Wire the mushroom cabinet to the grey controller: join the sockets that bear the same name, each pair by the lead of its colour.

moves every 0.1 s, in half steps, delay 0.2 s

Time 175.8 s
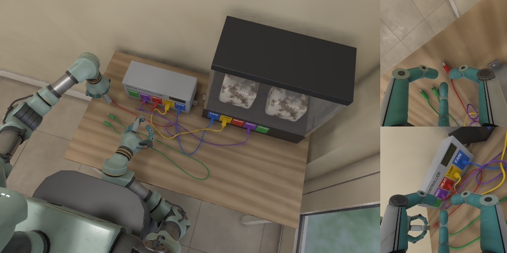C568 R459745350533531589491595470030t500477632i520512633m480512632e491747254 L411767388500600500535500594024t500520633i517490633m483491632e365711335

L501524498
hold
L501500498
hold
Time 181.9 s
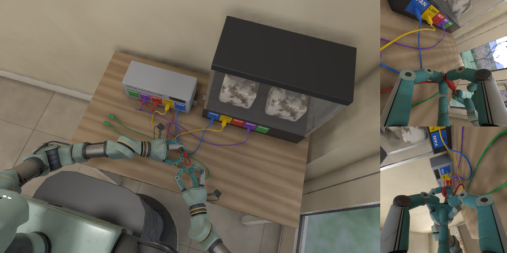C568 R505749306481513597432570477019t500482633i515509632m485509632e553707200 L502753323594534506534406502009t500515632i508494631m490493631e377737310

R485500516481502521500
R482502519478502524500
R477502526481502523500
R474504531485502516500
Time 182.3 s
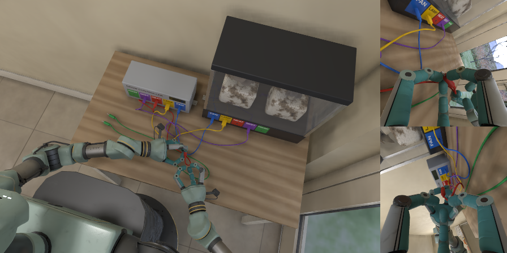C568 R503750309481519596425561473019t500482633i515509632m485509632e554708202 L502753323594534506534406502009t500515632i508494631m490493631e377737310

R479502533
R488500532
R498498529
R501498526i499499500 Lt500491496i492505494m508505494
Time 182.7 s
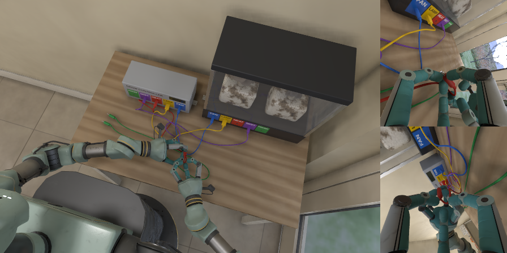C568 R500751314480524595421553470020t500482633i517510633m485509632e553711207 L502753323594534506534406502009t500515632i509494631m490494631e377737310

R500496517
hold
R499496504500500500500
Ri499499500
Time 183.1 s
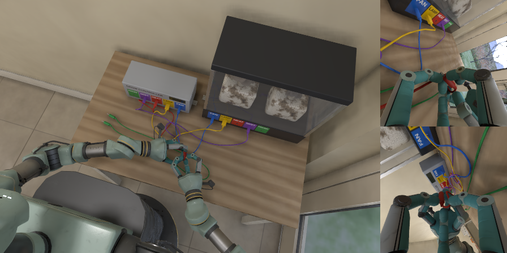C568 R501751317480524595421553470020t500482633i516509632m485509632e553712209 L502753323594534506534406502007t500514632i506493631m492492631e377737310

hold
Ri499499500
Lt500491495i494507494m507507494
Ri499499501
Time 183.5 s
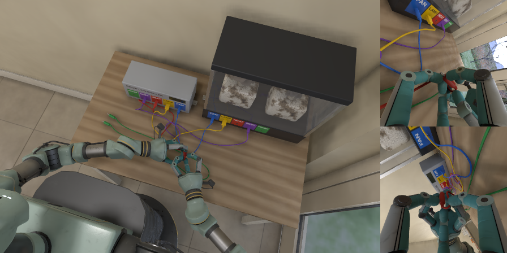C568 R501751317480524595421553470020t500482633i516509632m485509632e553712209 L502753323594534506534406502007t500514632i506493631m492492631e377737310

hold
hold
R496494500t500505500i495497500m504497501
R496492500
Rt500505500i495497500m504497500
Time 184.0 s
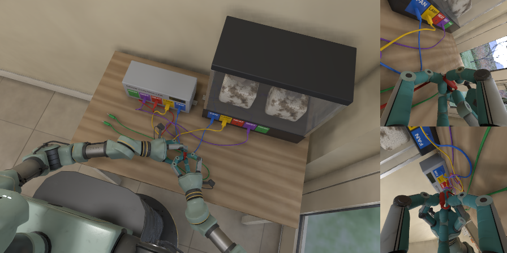C568 R501751317480524595421553470019t500483633i515509633m485509632e553712209 L502753323594534506534406502007t500514632i506493631m492492631e377737310

R496494500t500502500i495497499m505497499
Rt500499500i494497499m505497500
Rt500501499i498498498m501499499
Rt500507496i491494493m507496494
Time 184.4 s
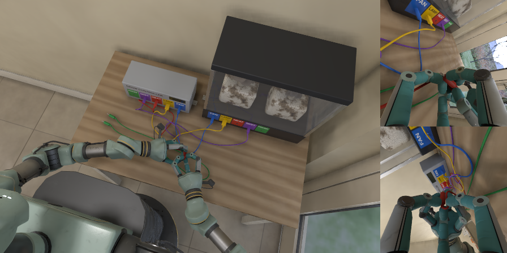C568 R500750318480524595421553470009t500487633i511507634m490506633e553712210 L502753323594534506534406502007t500514632i505492630m492492631e377737310

Rt500513492i485491487m513492488
Rt500514490i482490484m515491486
Rt500515489i482489483m515490485 L498496499501500498500
Rt500516489i482488483m516490485
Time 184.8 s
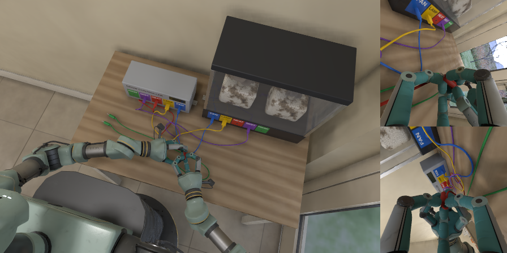C568 R500750318480524595421553470006t500487633i509506633m493505631e553712210 L502753323594534506534406502007t500514632i505492630m492492631e377737310

hold
hold
hold
Li494507495
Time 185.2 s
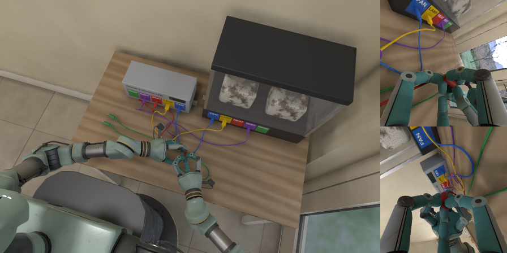C568 R501750318480524595421553470005t500488633i509506633m493505631e553712210 L502753323594534506534406502007t500514632i505492630m492492631e377737310

Lt500494496i498504497m504505495
Lt500502499i506500501m496501499
Lt500507501i512496503m490497501
Lt500508501i514495503m489497502
Lt500507501i513496503m490496502
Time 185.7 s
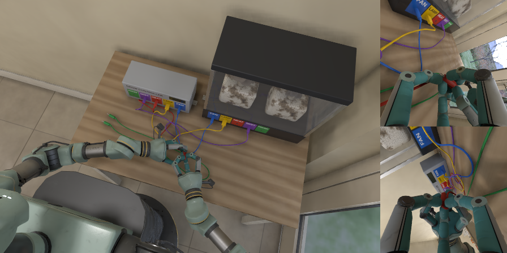C568 R501750318480524595421553470005t500488633i509505633m493505631e553712210 L502753323594534506534406502013t500517632i509491630m488492631e377737310

Rt500513490i484491487m513491489 Lt500503500i508499501m493497501
Rt500512491i486492488m512492490 Li502501500m495498501
Lt500499500
Li498501500
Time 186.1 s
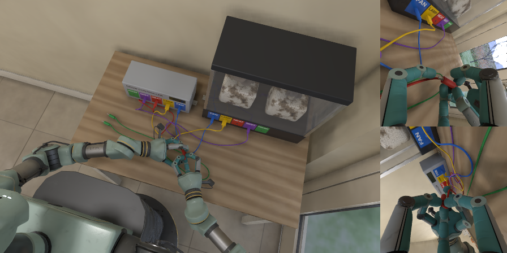C568 R500750318480524595421553470005t500488634i509504633m493505631e553712210 L502753323594534506534406502031t500523633i521488633m479488633e377737310

L496496499
L482492502m500500501
L466486504e469482527
L453482510m502501500e454472538
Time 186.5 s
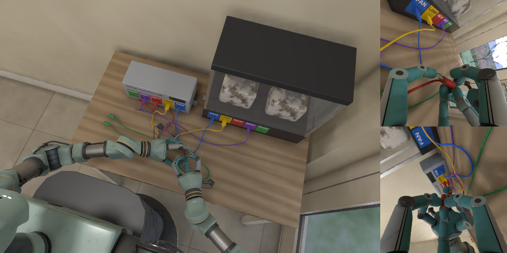C568 R500750318480524595421553470005t500488634i509504633m493505631e553712210 L501752323594534506533406502030t500522633i519489633m478488633e376737310

L450478509m503501499e451466544
L461484507
hold
hold
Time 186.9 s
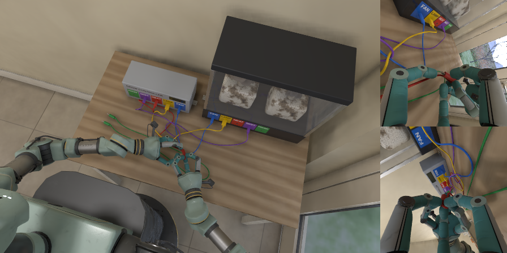C568 R500750318480524595421553470005t500488634i509504633m493505631e553712210 L494750325594534506534406502029t500522633i519489633m480488633e369733316

hold
hold
hold
hold
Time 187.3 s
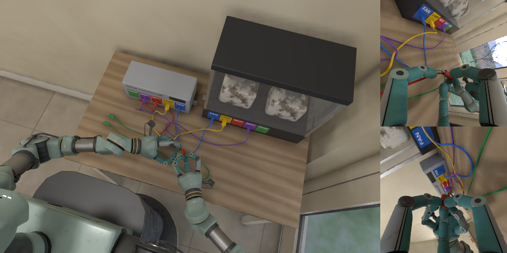C568 R500750318480524595421553470005t500488634i509504633m493505631e553712210 L494750325594534506534406502028t500522633i519489633m481489633e368732316

R515500506500502489500
R537504516500506478500
R570510531498512459500
R595514542500518444500
R618520551498522431500
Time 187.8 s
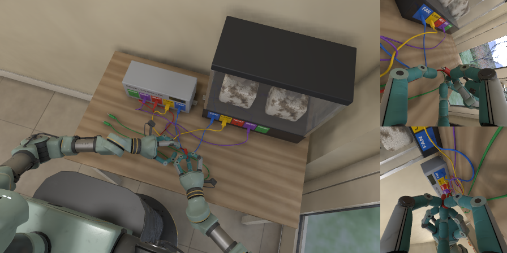C568 R507751321487527595428563472005t500488634i509504633m493505631e554711212 L493750325594534506534406502028t500522633i519489633m481489633e368732316

R633522556498526425500
R638524560498526420500
R639524561498528420500
R633524561497526422500t500513490i485492487m513492489
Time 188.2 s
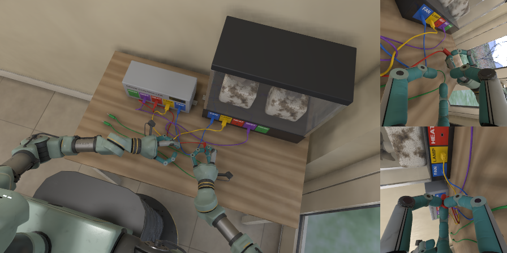C568 R530755330512528595457588480005t500488634i509504633m493505631e556710218 L494750325594534506534406502028t500522633i519489633m481489633e368732316

R621524558497524428500t500515489i483491485m515491487
R592522556498518448500t500516488i481490484m516490486e483526558
R562520556499512468500t500517487i481490482m517489484
R535516549499506485500t500515488i482490484m516490486
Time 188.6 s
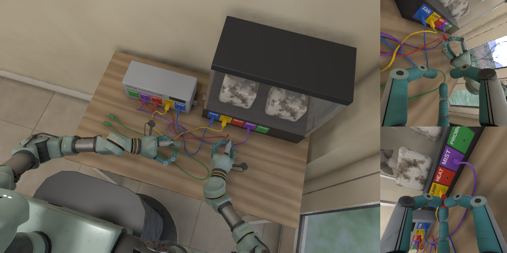C568 R550760340533520592490598482005t500488634i509505633m493505632e554715226 L494750325594534506534406502028t500522633i519489633m481489633e368732316

R518514543t500513491i485492488m513492490
R507508528
R501502513
hold
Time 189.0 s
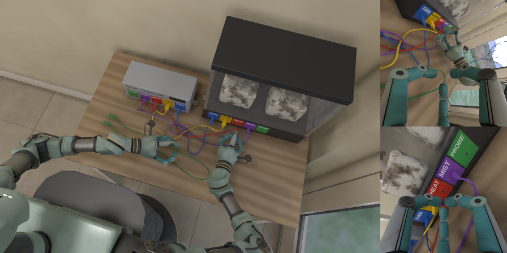C568 R554762347535519592495598482005t500488634i509505633m493505632e551718233 L493750325594534506534406502028t500522633i519489633m481489633e368732316

hold
R498496499
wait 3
R502496507500498500500
R505494515502494501500
R506494519
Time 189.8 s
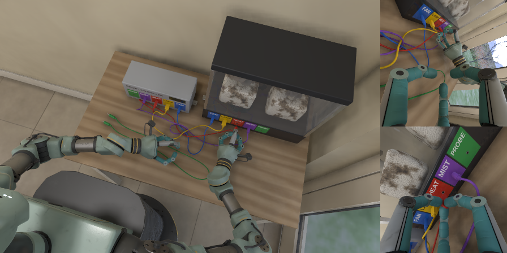C568 R554763348535519592494598482005t500488634i509505633m493505632e551718234 L493750325594534506534406502028t500522633i519489633m481489633e368732316

R504496517
R500498511
hold
R499500502
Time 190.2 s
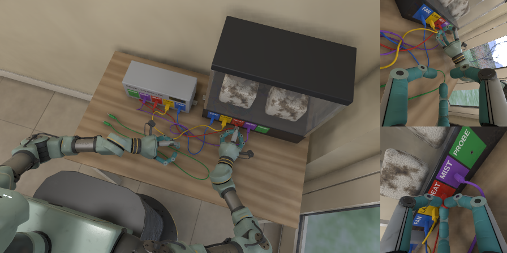C568 R555762351533519593494598482005t500488634i509505633m493505632e551717236 L494750325594534506534406502028t500522633i519489633m481489633e368732316

R499506502t500514490i484491487m514491489
R499510502
R499512502t500515488i482490484m516490486
R500512504t500516487i481489482m518489484
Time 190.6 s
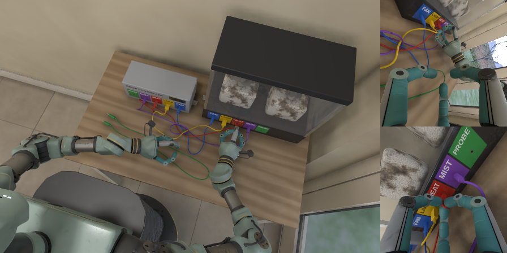C568 R555763351533518593494598483005t500488634i509505633m492505632e551718236 L493750325594534506534406502028t500522633i519489633m481489633e368732316

R501510509t500517486i480488481m519488483
R501508509t500517487
hold
hold
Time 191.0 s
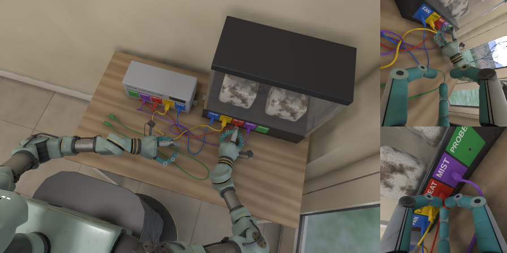C568 R555765351533518593495598483005t500489634i509506634m492506632e550719237 L493749325594534506534406502028t500522633i519489633m481489633e368732316

hold
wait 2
R502502511
R504502517
R507502522
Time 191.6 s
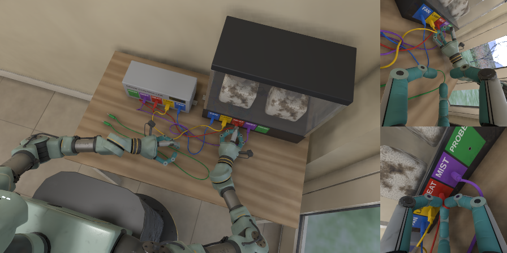C568 R555765352533518593495598483005t500489634i509506634m493506633e549719238 L493750325594534506534406502028t500522633i519489633m481489633e368732316

R506502524
R506498524
R504494523
hold
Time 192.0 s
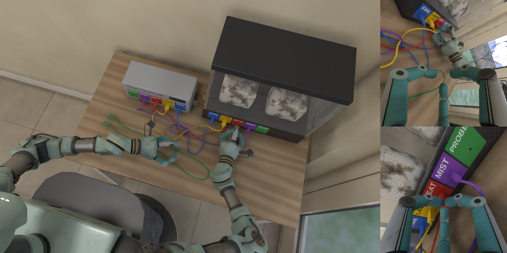C568 R556765352533518593495598483005t500488633i509506634m493506632e549720239 L493749324594533506533406502028t500522633i519489633m481489633e368732316

hold
hold
hold
hold
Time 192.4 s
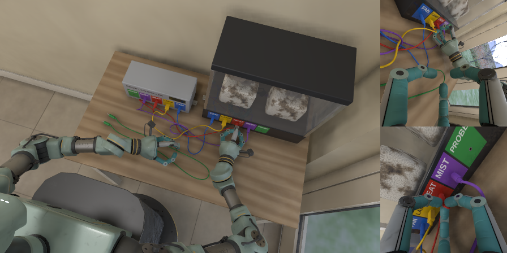C568 R556765352533519593495598482005t500489633i509506634m493507632e549719239 L493749324594534506533406502028t500522633i519489633m481489633e368732316

hold
hold
R504494523
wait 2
R501496515
R498498506
R496500499
R494500493
R494500493
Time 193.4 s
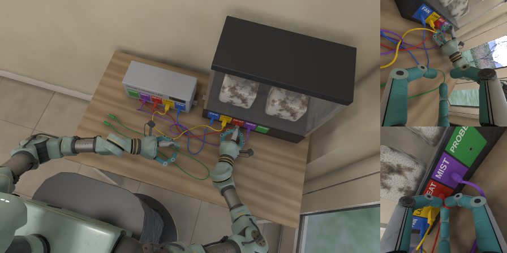C568 R556765352533518593495598482005t500489633i509505634m493507631e549719238 L493750325594534506534406502028t500522633i519489633m481489633e368732317

R494500493
hold
hold
hold
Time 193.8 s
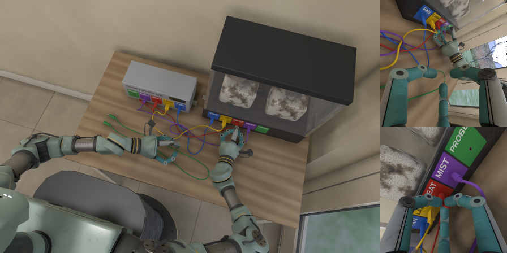C568 R555765352533518593495598483005t500489634i509504635m493506632e550719238 L493750325594534506534406502028t500522633i519489633m481489633e368732316

R495500496
Rt500515489i481490482m515489485
Rt500505494i492497490m505495493
Rt500493499i505504496m492503499
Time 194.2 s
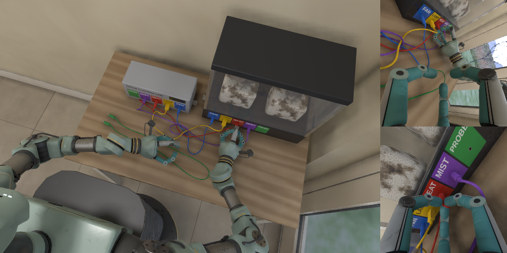C568 R555765352533518593495598483005t500488634i509504635m493506633e549719237 L493750325594534506534406502028t500522633i519489633m481489633e368732316

Rt500489499i510507498m487506500
Rt500488500i512508500m485507501
Rt500494500i510506501m492504501
Ri504503501m497501501
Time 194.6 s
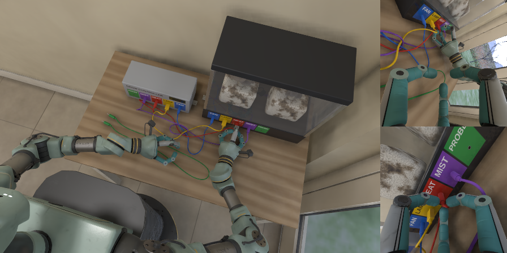C568 R555765351533519593494598482025t500478633i517510632m483510632e549719237 L494750325594534506534406502028t500522633i519489633m481489633e368732316

hold
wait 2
R495492492
R491486478i499500500
R486474458498500499500
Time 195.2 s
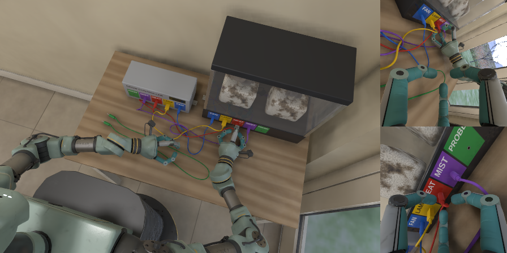C568 R555765351533519593494598482031t500477632i521512633m480512633e550719237 L494750325594534506534406502028t500522633i519489633m481489633e368732316

R482458440496500500500i499499500
R478440421490500503500
R472424408486500503500
R460416402482500504500e552416441
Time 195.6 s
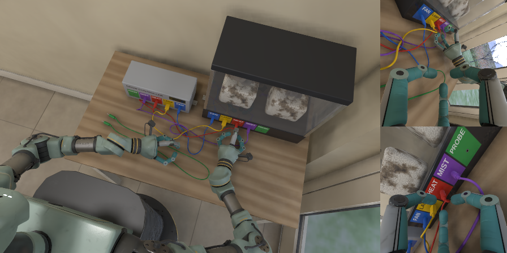C568 R553761345533520592494598481031t500477632i520512633m480512633e554715230 L494750325594534506534406502028t500522633i519489633m481489633e368732316

R443416406479498505500
R418428422478496509500
R393446449478496509500
R376464471479494509500
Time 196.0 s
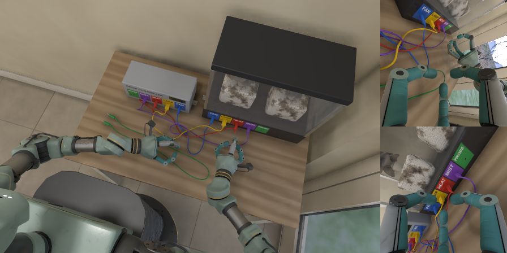C568 R545747328532532589491595469031t500477632i520511633m480512633e561702220 L494750325594534506534406502028t500522633i519489633m481489633e368732316

R375476487482494508500
R391484493485494507500
R416488496488496504500
R446490497492496504500
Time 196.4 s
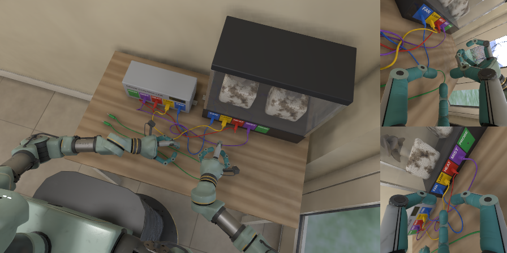C568 R525743324527543586487590459031t500477632i520511633m480512633e558707224 L493750325594534506534406502028t500522633i519489633m481489633e368732316

R471494498
hold
hold
hold
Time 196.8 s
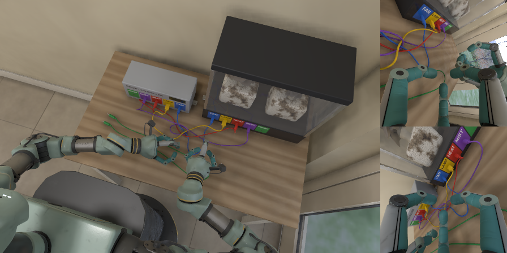C568 R519742324525547585487588455031t500477632i520511633m480512633e556711227 L494750325594534506534406502028t500522633i519489633m481489633e368732316

B500500501
R496496499 B499498508
B498494520
B498490536
B497486550
